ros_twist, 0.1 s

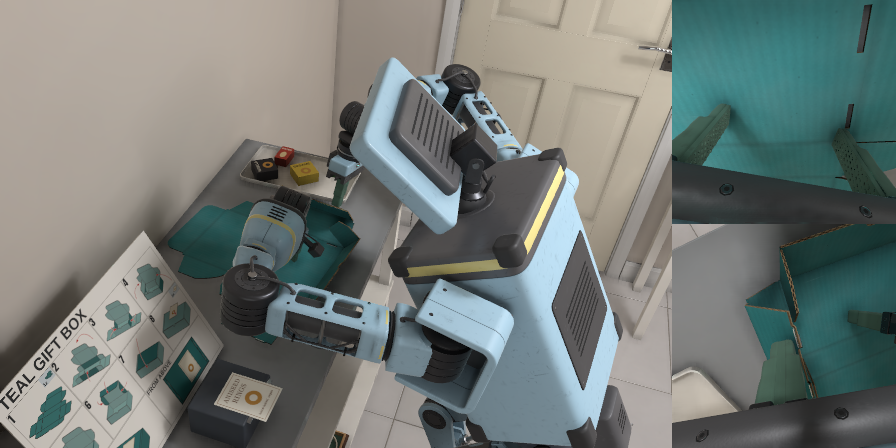R 463 -145 970, 10 22 -97, 2 97 22, 0. L 522 39 876, 21 -6 -98, 30 95 0, 100. Base. Camera -81 1048 1975, 32 -70 -63, -89 -45 5

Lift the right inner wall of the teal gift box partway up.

right_twist: {linear: {x: 0.004, y: 0.152, z: -0.020}, angular: {x: 0.09, y: -0.01, z: 0.00}}
right_gripper: {position: 0.000}
left_twist: {linear: {x: 0.000, y: 0.000, z: 0.000}, angular: {x: 0.00, y: 0.00, z: 0.00}}
left_gripper: {position: 0.100}
cmd_vel: {linear: {x: 0.000, y: 0.000}, angular: {z: 0.00}}
